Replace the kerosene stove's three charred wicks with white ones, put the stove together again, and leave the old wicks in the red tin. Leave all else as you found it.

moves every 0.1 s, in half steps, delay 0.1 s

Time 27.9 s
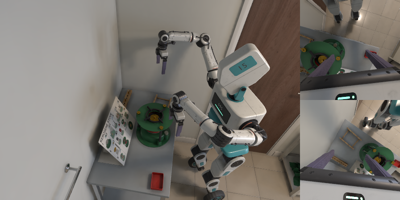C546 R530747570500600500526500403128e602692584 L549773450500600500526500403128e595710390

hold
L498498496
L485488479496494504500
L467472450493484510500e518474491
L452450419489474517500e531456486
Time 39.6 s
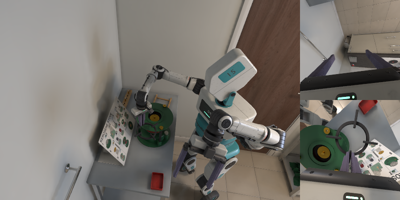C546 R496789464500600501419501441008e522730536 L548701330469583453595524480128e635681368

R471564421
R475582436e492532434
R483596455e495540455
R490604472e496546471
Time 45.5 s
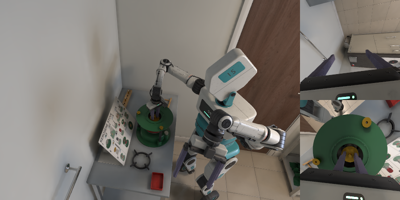C546 R521806495500600500419500441033e538739568 L548701330469583453595524480128e635681368

R500500500500500500467
hold
hold
hold
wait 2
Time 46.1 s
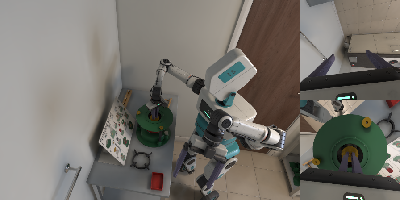C546 R521806495500600500419500441013e538739568 L548701330469583453595524480128e635681368

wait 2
R500486500
R498470500
R497452495
R492442489
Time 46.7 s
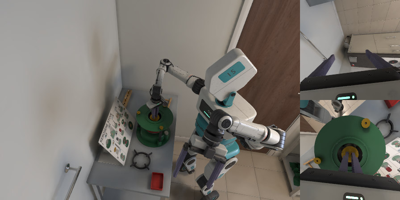C546 R520803495500600500419500441012e538738568 L548701330469583453595524480128e635681368

R478454472
R462476454
R449490436
R440500428
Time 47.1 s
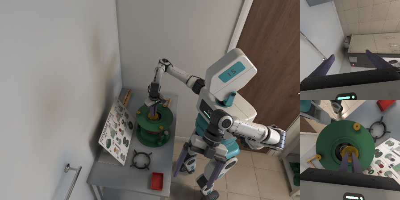C546 R516793490501600500419501441012e533734562 L548701330469583453595524480128e635681368

R447508435e467488434
R461516452
R478522474
R491526491500500502540
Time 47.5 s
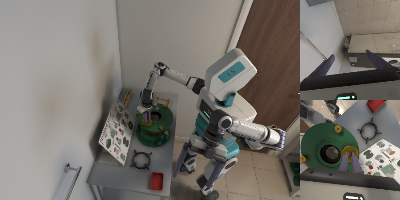C546 R505795476501600501419501441012e526732548 L548701330469583453595524480128e635681368

R498516498500500502540
R500506500500500500540
R500500502500500500540
R500500500500500500540
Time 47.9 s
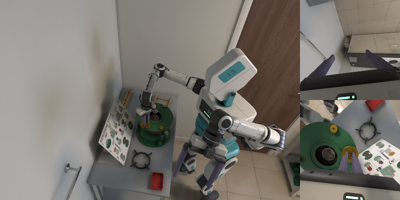C546 R504798475500600501419501441025e525734546 L548701330469583453595524480128e635681368

R500500500500500500524
hold
hold
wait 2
R500486500
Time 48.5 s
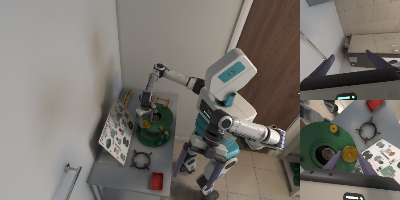C546 R504798475500600501419501441070e525734546 L548701330469583453595524480128e635681368

R502472502
R510468514
R522472530
R541482551
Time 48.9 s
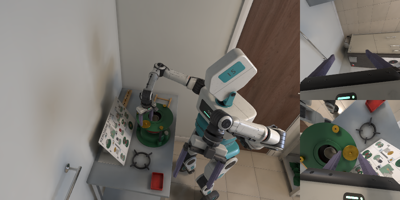C546 R505794476500600501419501441070e526732547 L548701330469583453595524480128e635681368

R556496569
R558506571500500500500
R551514564
R536536544
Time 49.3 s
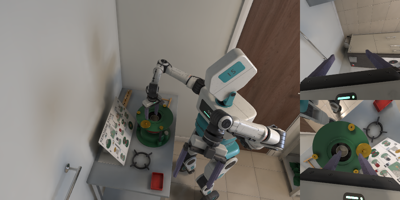C546 R515792489500600500419500441070e533734561 L548701330469583453595524480128e635681368

R521558523
R509564509e507514509
R502560502e503508507
R500548500
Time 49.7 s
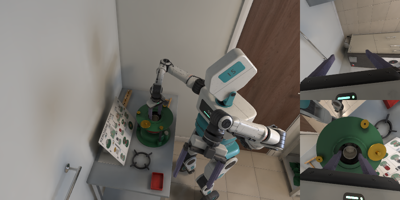C546 R521802495500600500419500441070e538738568 L548701330469583453595524480128e635681368

R500536500
R500518500
hold
R500500500
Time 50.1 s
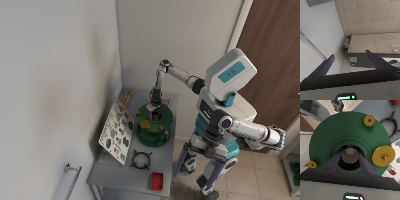C546 R521810496500600501419501441070e538740568 L548701330469583453595524480128e635681368

R500500500500500500483
hold
hold
hold
hold
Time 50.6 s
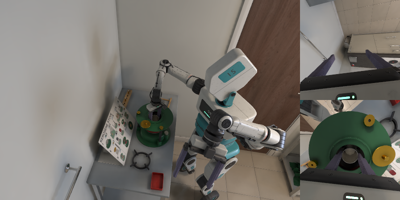C546 R521810495500600501419501441063e538740568 L548701330469583453595524480128e635681368

hold
R500486500
R500468500
R500442500
R500418500
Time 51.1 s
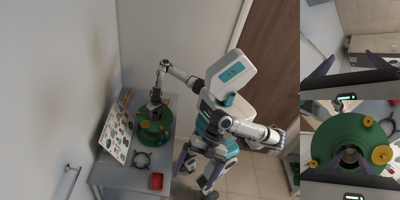C546 R521807495500600500419500441063e538739568 L548701330469583453595524480128e635681368

R500402500
R497398504
R491410517
R483428534
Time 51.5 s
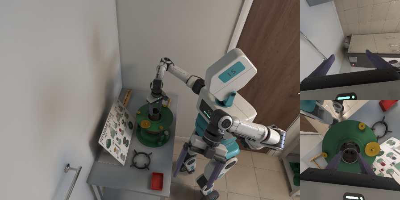C546 R520787496500600500419500441063e538734567 L548701330469583453595524480128e635681368

R469456556
R458478577500500500500
R452494590
R450500594
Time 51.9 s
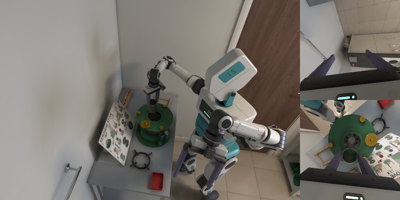C546 R514776507500600500419500441063e542734572 L548701330469583453595524480128e635681368

R450502594
R450506594
R450520590
R455540582
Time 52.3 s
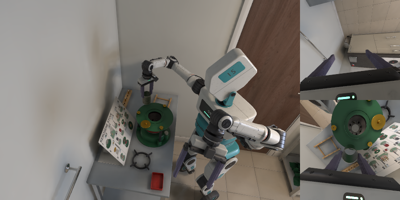C546 R503777528501600500419500441063e549739579 L548701330469583453595524480128e635681368

R464566563
R475588543500500502500
R487602522
R495606507
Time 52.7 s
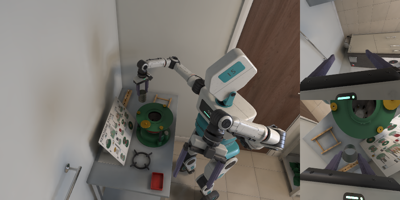C546 R496790542501600500419500441063e555742583 L548701330469583453595524480128e635681368

R500606500
R500606500
R500604500
R500598498
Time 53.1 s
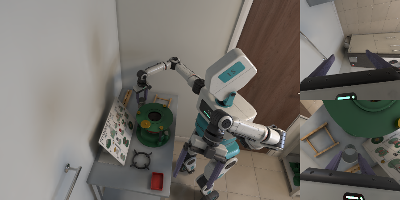C546 R495814543500600500419500441063e557744585 L548701330469583453595524480128e635681368

R500578498
R500558500
R500542500
R500530500500500500513
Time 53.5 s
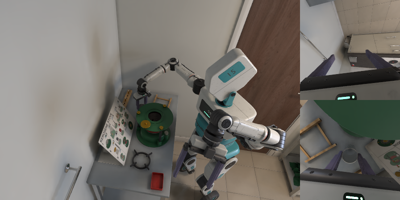C546 R495831543500600500419500441063e555746584 L548701330469583453595524480128e635681368

R500514500
hold
R500500500
hold
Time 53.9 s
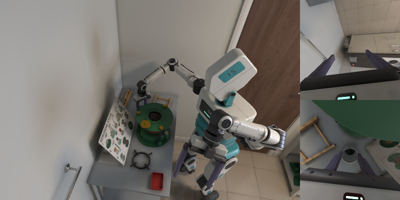C546 R495835543500600500419500441063e555746583 L548701330469583453595524480128e635681368

hold
hold
hold
R500486500
R500466500
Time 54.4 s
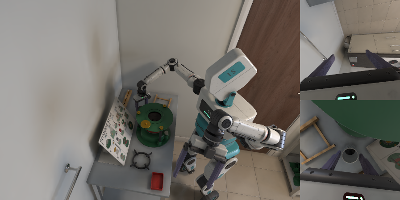C546 R495835543500600500419500441076e555746583 L548701330469583453595524480128e635681368

R500438500
R500414498500500500460
R503398494500500500460
R506392489500500500460
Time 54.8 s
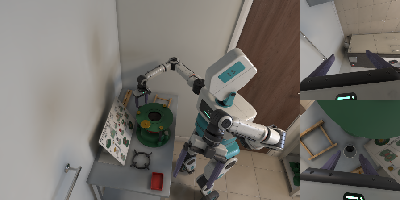C546 R495820543500600500419500441076e557745585 L548701330469583453595524480128e635681368

R514396472
R523408455500500498460
R534428432502500498466
R543450415
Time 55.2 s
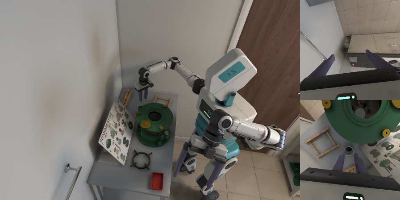C546 R499798535500600500419499441036e556744584 L548701330469583453595524480128e635681368

R547474406500500500500
R549490402
R549500406e459488465
R543504413e461484464
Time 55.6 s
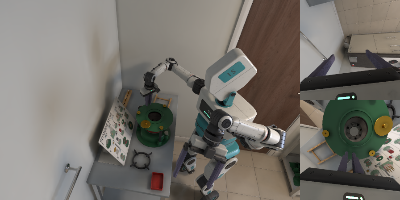C546 R509793515499600501419500441017e548742579 L548701330469583453595524480128e635681368

R532504436e470488471
R520502461e479498479
R509502481
hold
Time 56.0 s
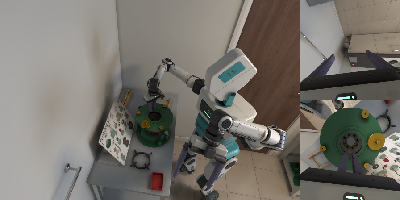C546 R515794503499600500419500441017e541740572 L548701330469583453595524480128e635681368

R500500500
hold
hold
R503512494502496500500
R506530489504488503500
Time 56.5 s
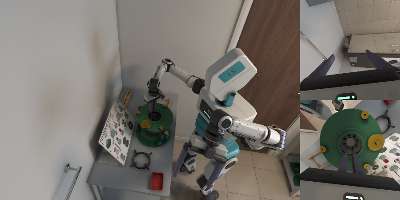C546 R515794502499600500419500441017e541740572 L548701330469583453595524480128e635681368

R507556481507468505500
R506578477511450510500
R496590487509452509500
R486588502505464509500
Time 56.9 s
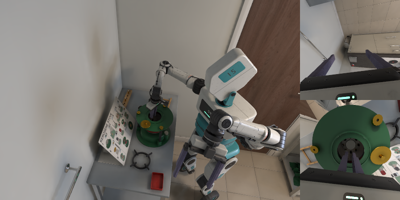C546 R517808498494600506438501422017e538743568 L548701330469583453595524480128e635681368

R485566508503480505500
R489542506
R493518503
hold
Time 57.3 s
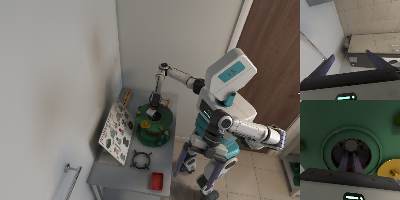C546 R514821500491599507448501415017e537747568 L548701330469583453595524480128e635681368

R500500500
R500500500
hold
hold
R500510500500500502500
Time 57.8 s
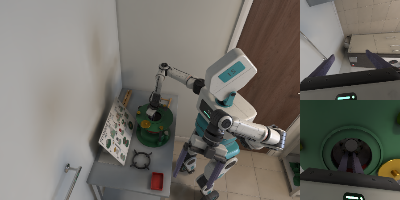C546 R514821500490599507448501415017e537747568 L548701330469583453595524480128e635681368

R498518502
R498522502
R496520501498500500500
R498514500
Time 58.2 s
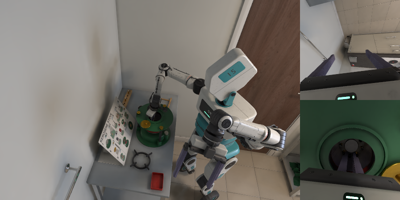C546 R513825500490599507448500415017e537748568 L548701330469583453595524480128e635681368

hold
R500500500
R500498500500500500483
hold
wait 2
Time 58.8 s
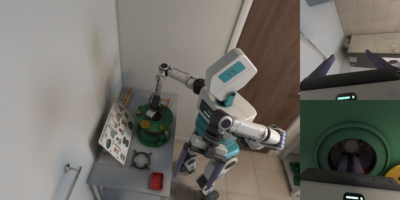C546 R513826500490599506448500415017e538749568 L548701330469583453595524480128e635681368

hold
hold
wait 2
R500486500
R500470500e500484502
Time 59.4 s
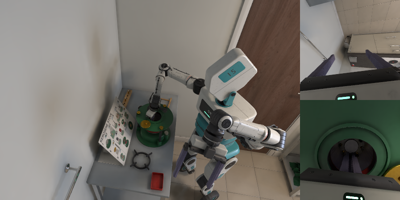C546 R513825500490599506448500415009e538749568 L548701330469583453595524480128e635681368

R500450500
R502432500
R504414499
R509404495
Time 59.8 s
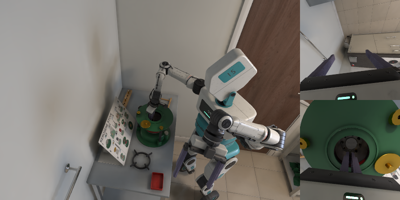C546 R513813500490599506448499415009e538745569 L548701330469583453595524480128e635681368

R509398493
R509398491
R510412477500502498500
R509432457499504496500e472466459
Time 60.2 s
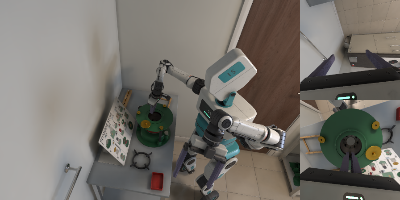C546 R515791498490599506448499415009e537740567 L548701330469583453595524480128e635681368

R508458430497504493500
R510480408495506491500
R512494395493508491500
R511500388491508491500
